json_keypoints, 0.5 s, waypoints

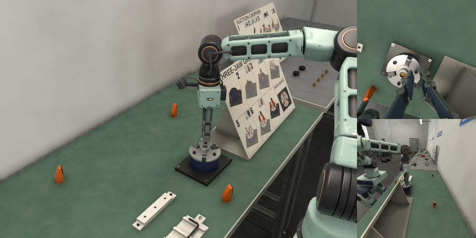R 466 -138 951, 0 1 -100, 62 -78 -1, 16. Base. Camera -5 614 1573, 51 -67 -54, -79 -61 0
{"arm": {"points": [466.3, -138.5, 1071.0, 454.5, -123.5, 951.1, 477.1, -152.1, 950.9]}, "base": [0.0, 0.0, 0.000]}

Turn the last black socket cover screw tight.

{"arm": {"points": [466.3, -138.9, 1070.8, 447.8, -140.3, 950.9, 483.9, -135.4, 950.8]}, "base": [0.1, -0.1, 0.000]}
